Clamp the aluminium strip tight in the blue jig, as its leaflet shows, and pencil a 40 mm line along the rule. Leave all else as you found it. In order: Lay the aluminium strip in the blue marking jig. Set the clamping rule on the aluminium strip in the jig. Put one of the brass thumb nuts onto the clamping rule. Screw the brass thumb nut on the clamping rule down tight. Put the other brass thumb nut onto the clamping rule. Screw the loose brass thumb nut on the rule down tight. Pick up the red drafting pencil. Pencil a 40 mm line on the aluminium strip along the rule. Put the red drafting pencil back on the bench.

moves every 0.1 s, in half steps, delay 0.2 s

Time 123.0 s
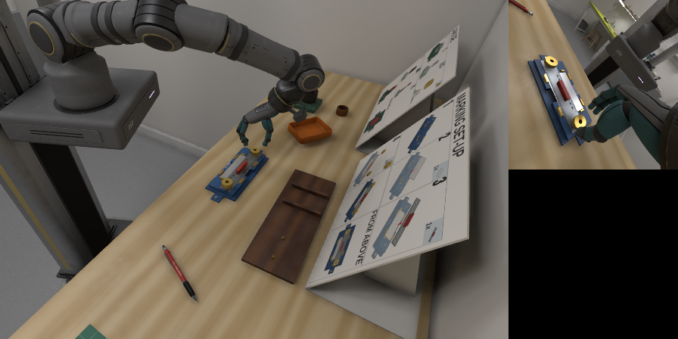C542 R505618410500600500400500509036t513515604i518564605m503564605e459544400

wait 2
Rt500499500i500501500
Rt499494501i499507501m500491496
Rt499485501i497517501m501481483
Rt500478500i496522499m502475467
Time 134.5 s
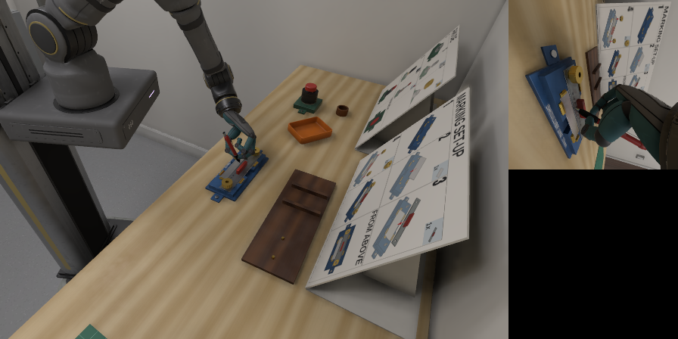C542 R494623396475576440588492453000t515528590i516545592m505538553e451520409

R494502485
R491502482
R490502478
R488500477
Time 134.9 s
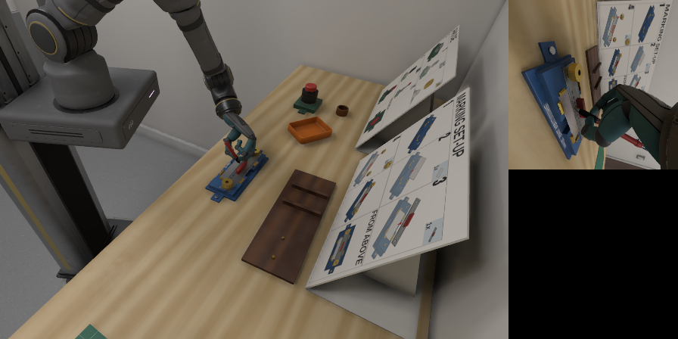C542 R493623395475576440588492453000t515528590i516545592m505538553e451520408

R487500476
R488500477
R488500477
R488500477
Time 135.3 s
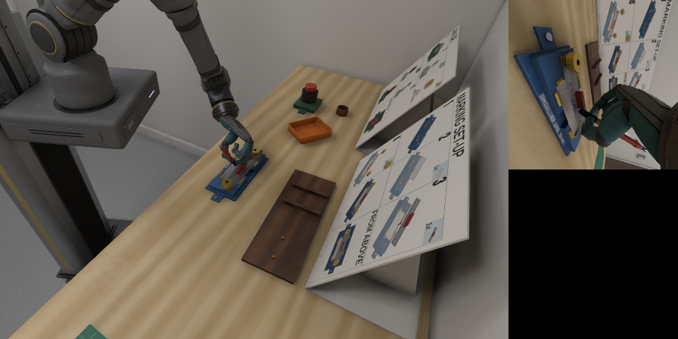C542 R492623392475576440588492453000t515528590i516545592m505538553e450519407

R488500474
R489500475
R491500482
hold
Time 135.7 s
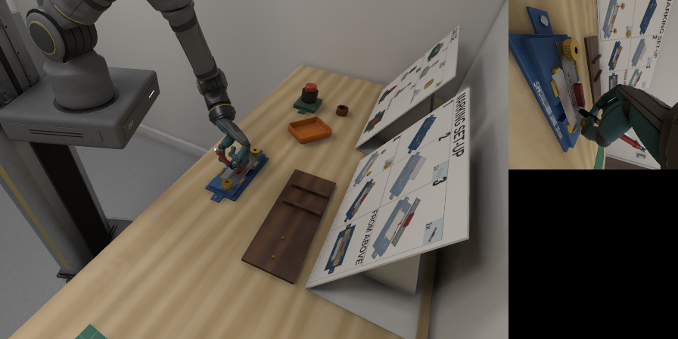C542 R490624388475576440588492453000t515528590i516545592m505538553e449518406

Rt501509496i502492494
R500500497t501507497i502493495
hold
Ri500493496
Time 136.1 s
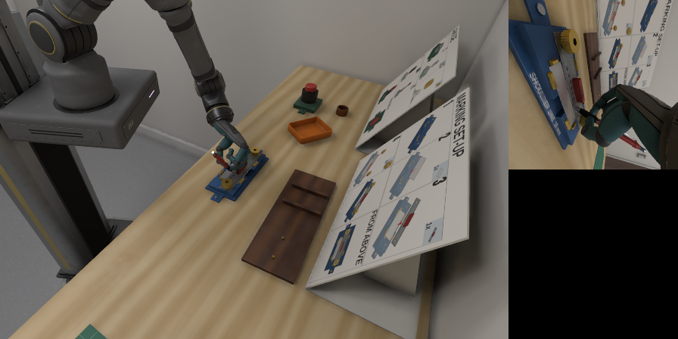C542 R489624387475576440588492453000t515528590i516545592m505538553e448518405

hold
R500500497
R498500496
R498500493
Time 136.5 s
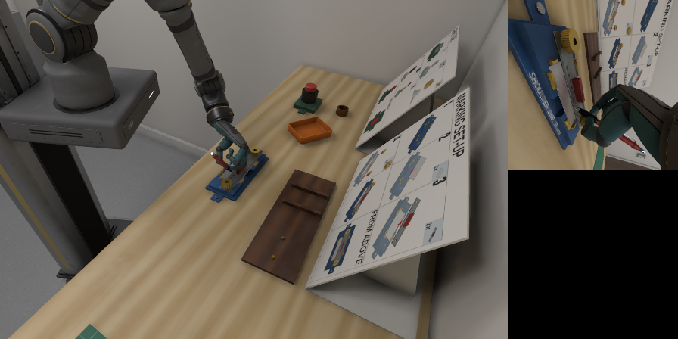C542 R489624387475576440588492453001t515528590i516545592m505538553e448518405

R498498493
hold
hold
R500496503
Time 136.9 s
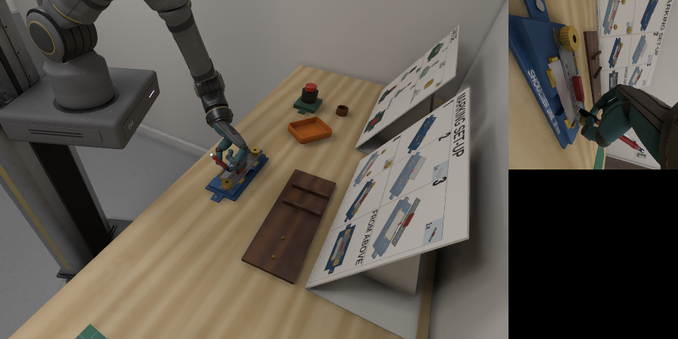C542 R488624386475576440588492453001t515528590i516545592m505538553e448517405

R501490508
R497478513
R491468514
R491472511
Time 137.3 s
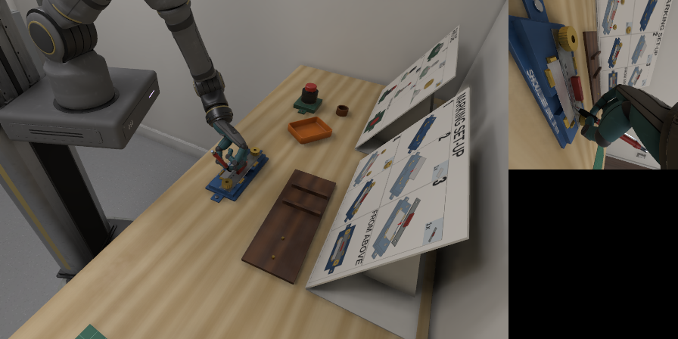C542 R489623386475576440588492453001t515528590i516545592m505538553e448517405

hold
hold
hold
hold
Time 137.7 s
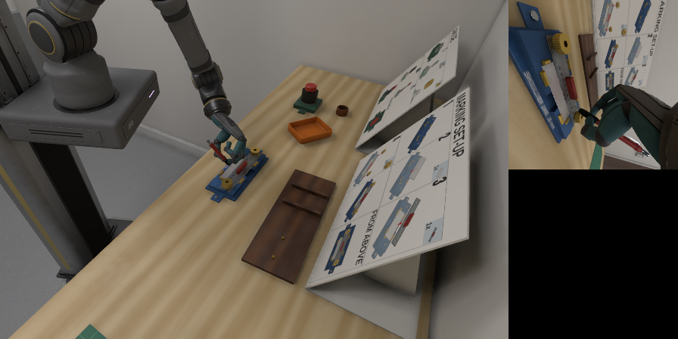C542 R487619388475576440588492453001t516528590i516545592m505538553e445514407

R507504511497500503500
R513508522495500503500
R520512535493500505500
R523514541492500504500e532532511
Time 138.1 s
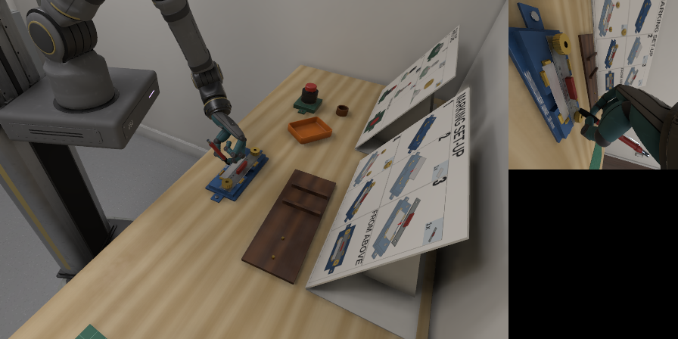C542 R488619389474576440588492453001t516528590i516545592m505538553e445514407

R523514541493500505500
R522514536495500503500
R516512524496500502500
R511510515
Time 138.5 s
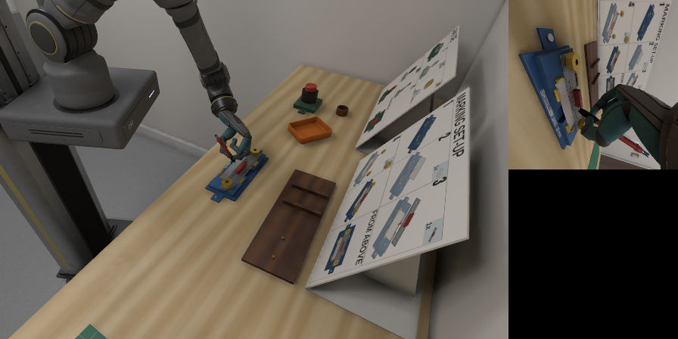C542 R491621394473573437588492453001t516528590i516545592m505538553e450518409

R509506502
R508504496
R508504491
R505504488
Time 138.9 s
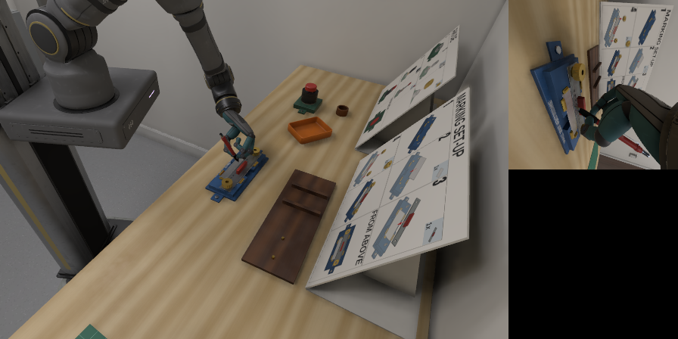C542 R493623397472572436588492453001t516528590i516545592m505538553e452521410

R502504486
R497502485
R494500485
R493500484
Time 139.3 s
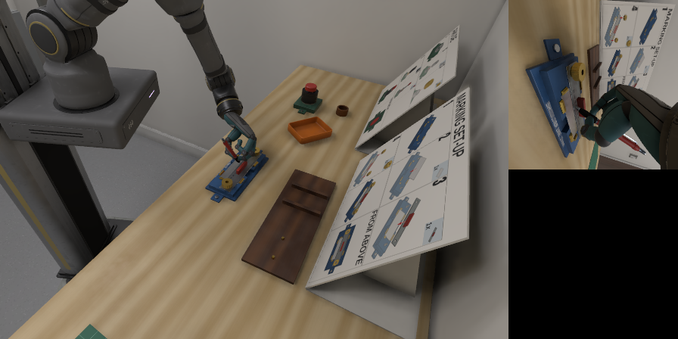C542 R493623395472572436588492453001t515528590i516545592m505538553e453522410

R492500485
R493500486
R493500486
R494500485
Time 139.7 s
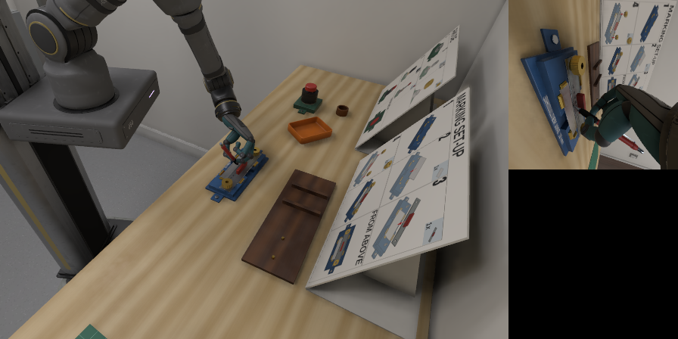C542 R492623393472572436588492453001t515528590i516545592m505538553e452521409

R494500485
R493500484
R492500485
R492502485
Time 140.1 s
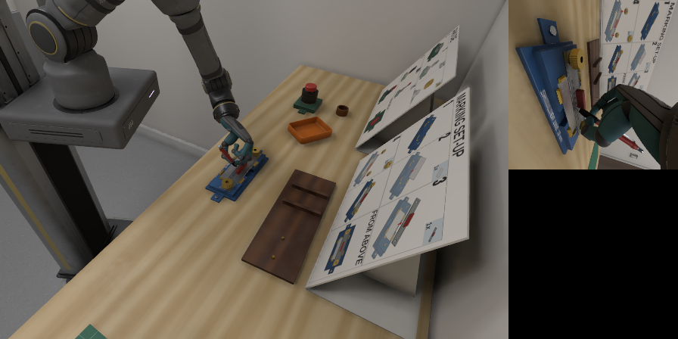C542 R491623391473572436588492453001t515528590i516545592m505538553e451521408

R493502486
R493502486
R493500486
R492500485
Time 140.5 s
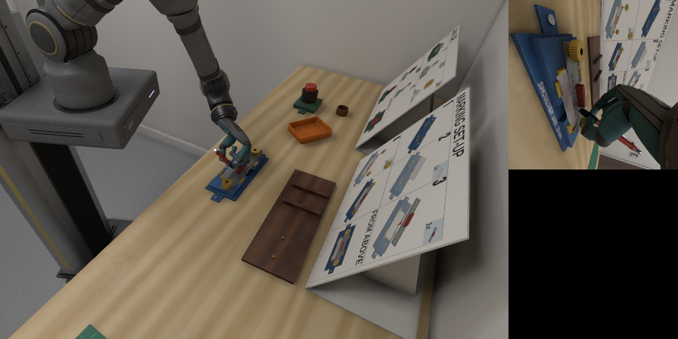C542 R490624389472572436588492453001t515528590i516545592m505538553e451520407

R493500484
R494500485
R496500489
hold
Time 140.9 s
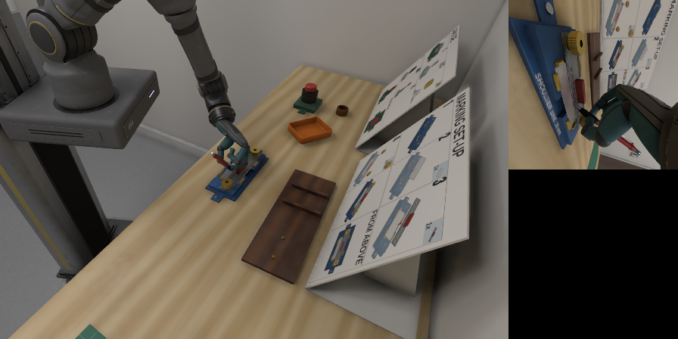C542 R489624387472572436588492453000t515528590i516545592m505538553e450520407

hold
hold
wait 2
R500500497
R498500496
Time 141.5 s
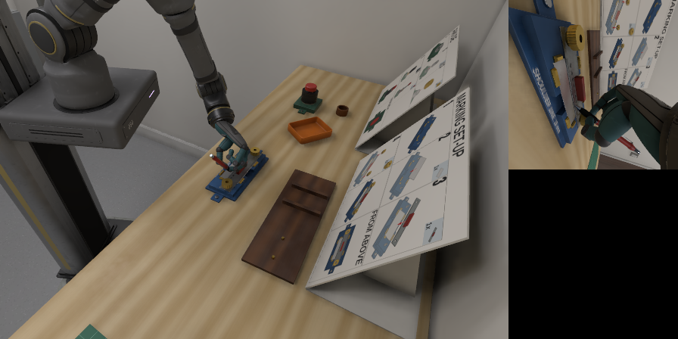C542 R489624386472572436588492453000t515528590i516545592m505538553e450519406

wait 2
R500500497
hold
R501498498
R501496498
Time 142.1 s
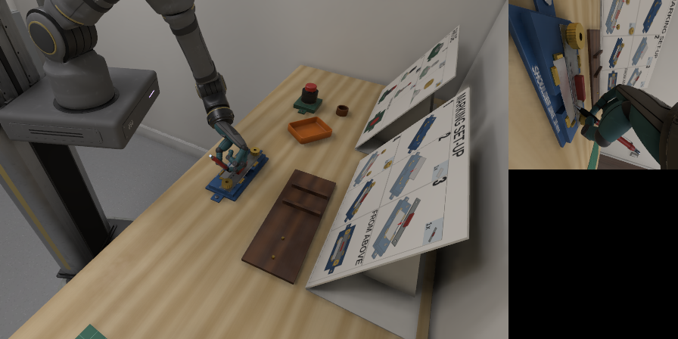C542 R488624386472572436588492453000t515528590i516545592m505538553e450519406

R503492500
R502488501
R499482502
R495476503
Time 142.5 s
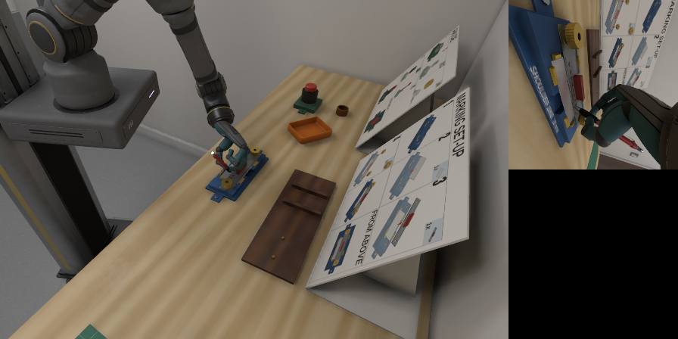C542 R489623386472572436588492453001t515528590i516545592m505538553e450519406

hold
R496486502
hold
hold
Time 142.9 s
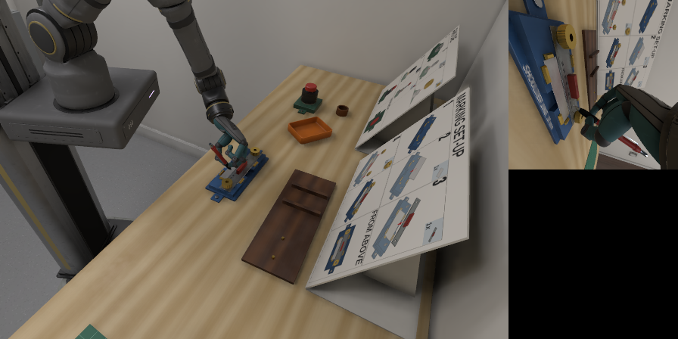C542 R488620386472572436588492453001t515528590i516545592m505538553e448517407

hold
hold
R496494483503510490500
R491490467506520477500
R485484443512532461500
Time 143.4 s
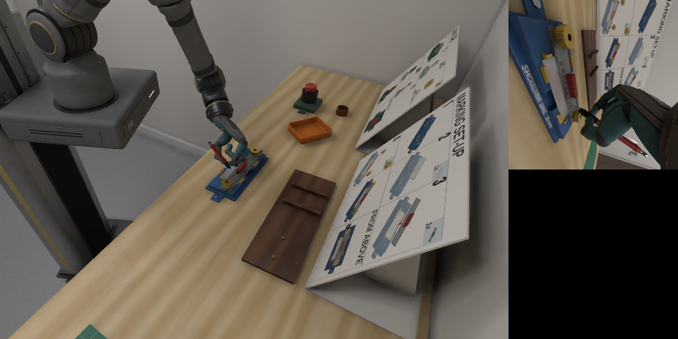C542 R488620386472572436588492453001t515528590i516545592m505538553e447516407

R481480426516540450500
R477476415518548442500e457476464
R477472410519550437500e453476463
R475472408520554436500
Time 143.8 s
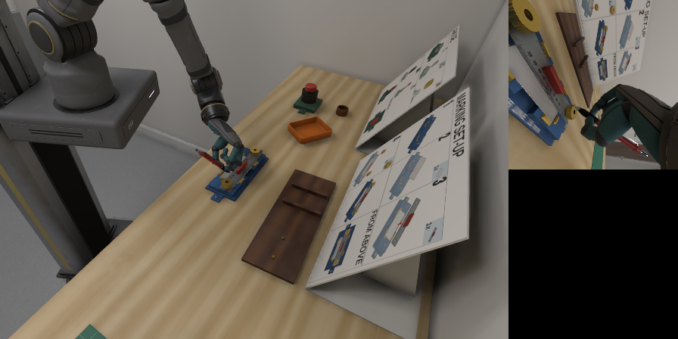C542 R486618379478580444577480439001t516528590i516545592m505538553e445514405

R475472408520554436500
R473474407519558437500
R475476406516560440500
R476482404515564445500
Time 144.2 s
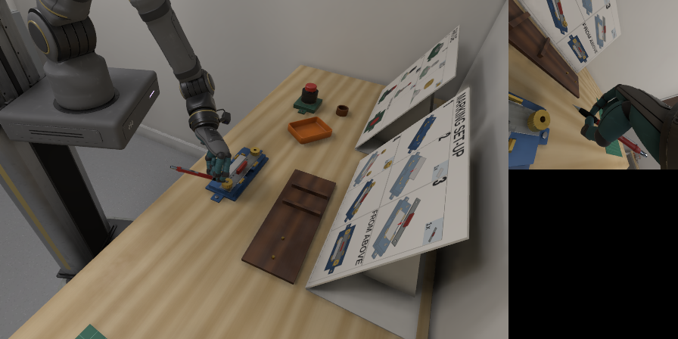C542 R483614366492590458548466419001t516528590i516545592m505538553e438510400

R478490405514568449500
R479500404515570455500
R480510402516574459500
R480522402517574462500e500534448
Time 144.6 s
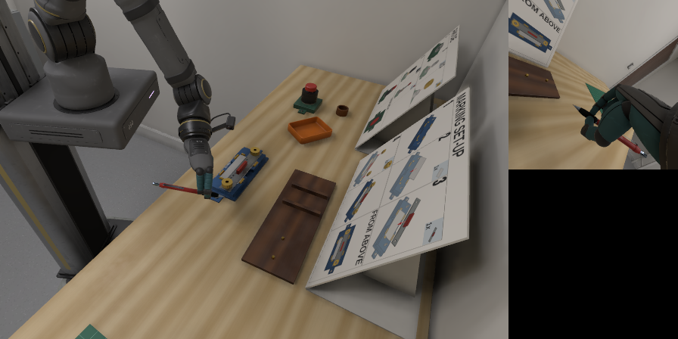C542 R480612352506594465509465407001t516528590i516545592m505538553e433509396

R483534402517576464500t501509496i502492494
R483546402518576466500t501510495i502490493
R483556402520576467500t501512494i503489492
R483562405520576467500t501513494i503488492
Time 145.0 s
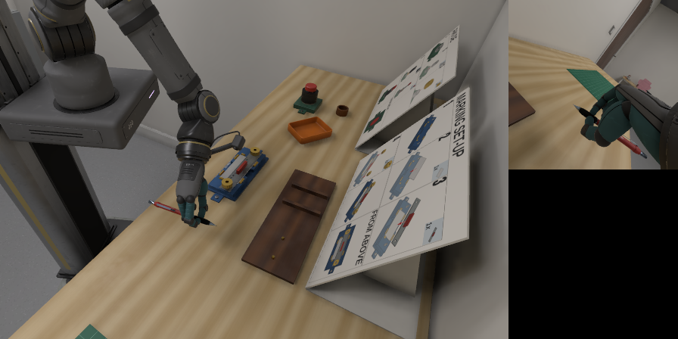C542 R477615338513595470467475409000t516528590i516545592m505538553e433513389

R484564411519572471500t501515492i503487490
R486558423515562476500i503486490
R488548440513550482500t501515492
R492532462507532488500
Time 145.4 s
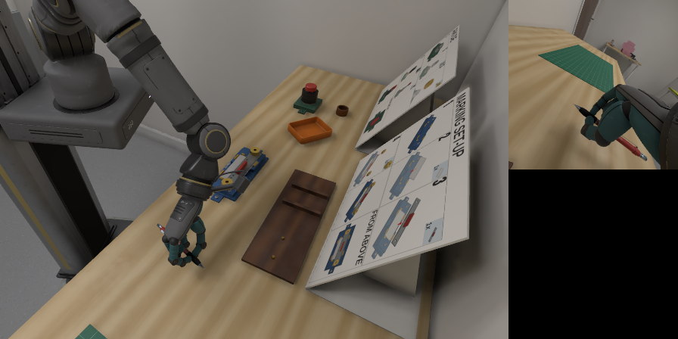C542 R475624324517595474432492427000t516529590i516545592m505538553e434523380

hold
hold
Rt500511495i502489493
Rt500507497i501493496
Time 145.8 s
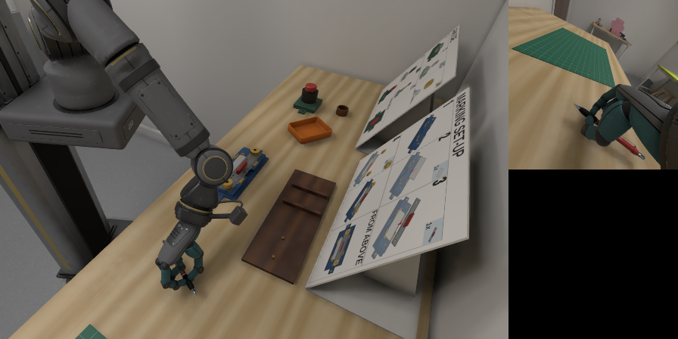C542 R474629318519595475420500440000t516529590i516545592m505538553e434531374

hold
R500502500
R501512498
R500526497502498501500
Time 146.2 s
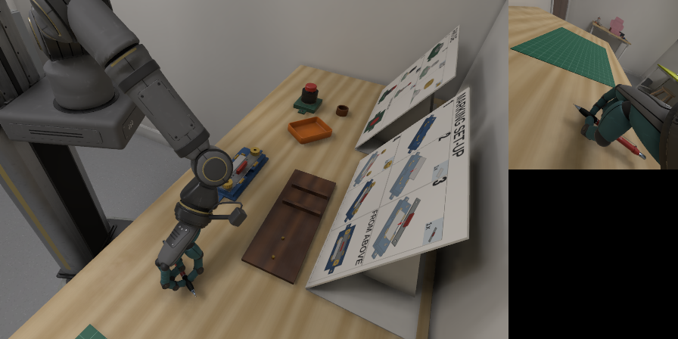C542 R474629318519595475420500440000t516529591i516545592m505538553e434532374

R500532497
R498530499t500505498i501495497
Rt500502499i500498499
Rt500499500i500501500
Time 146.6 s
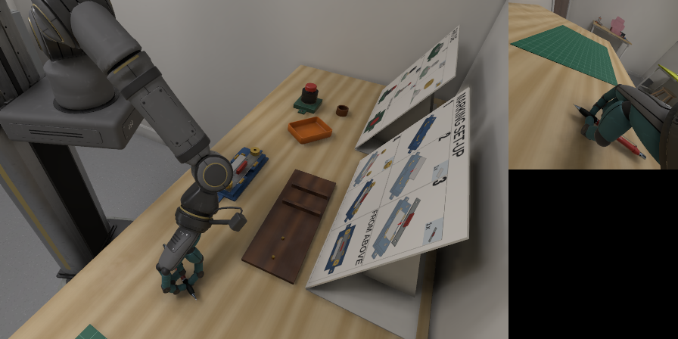C542 R473633318518595475420500440000t516529591i516546592m505538553e435534373

Ri500501500
Rt500498500i500502500
Rt500497500i500502500
Rt500494500i499508499m500500502
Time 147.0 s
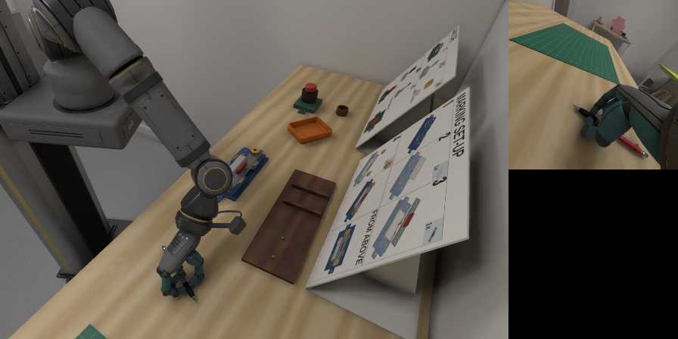C542 R473634318518595475420500440002t516527591i515547592m505538553e436535373

Rt499491501i499510500m500499505
Rt499495500i499508500m500500505
Rt499500500m500500505
Ri500501500m500500505
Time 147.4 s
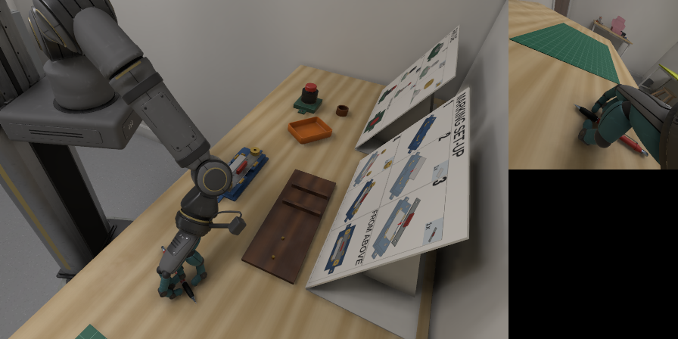C542 R473635318518595475420500440014t515520591i515556592m505537556e436535373

hold
Rm500500503
hold
Rm500500501
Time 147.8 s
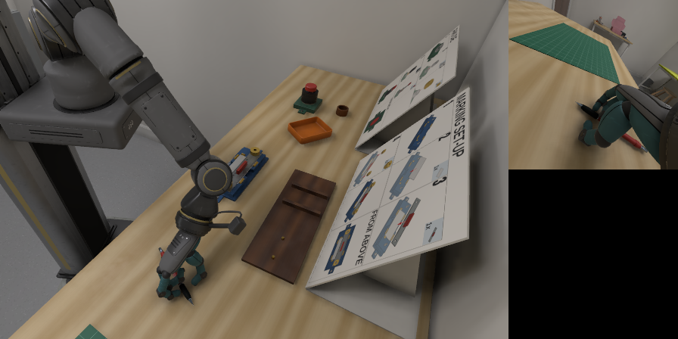C542 R473635318518595475420500440012t515522591i514557592m505537561e436535373

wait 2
R500476503
R498452506t499497500i499502500
R489424517t499491501i499508500
R479406532t498489500i498511500
R466394547t499491500i499509499
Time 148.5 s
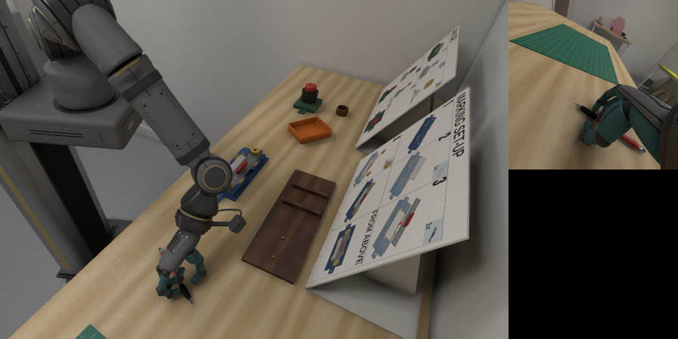C542 R473632318518595475420500439012t514522591i514557592m505537562e435534374

R458390559t499495499
R458400559
R463418550
R476446535
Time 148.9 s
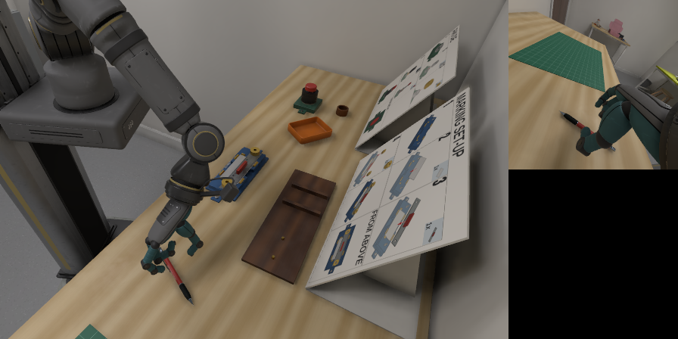C542 R470618323519595475421500439028t513511591i513568591m505537562e430520379

hold
hold
R499496502
hold
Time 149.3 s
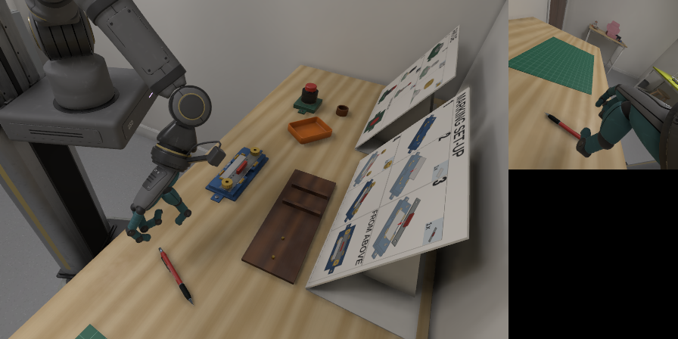C542 R465608330519595475420500439029t513511591i513568591m505537562e424511385

hold
hold
hold
hold
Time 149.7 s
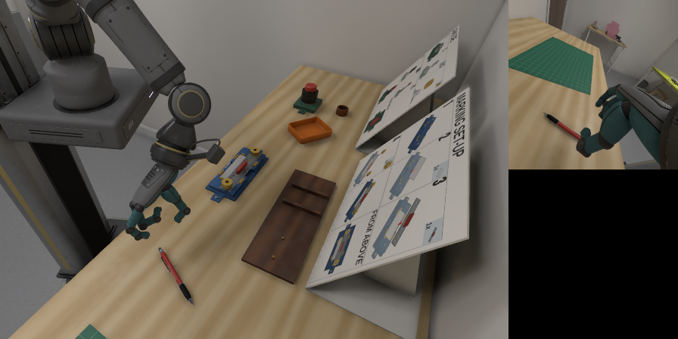C542 R465607330518595475420500440029t513511591i513568591m505537562e424511385

hold
hold
hold
hold
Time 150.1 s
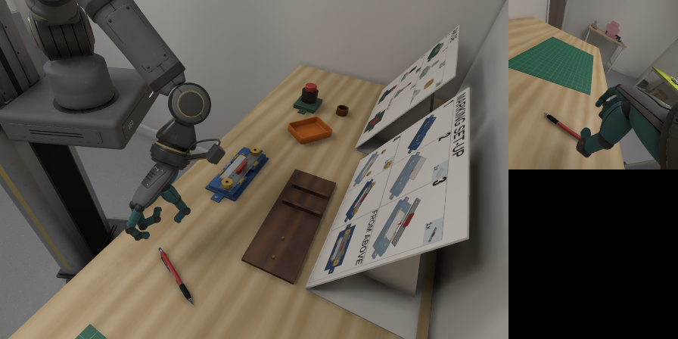C542 R465607330518595475420500440029t513511591i513568591m505537562e424511385

done
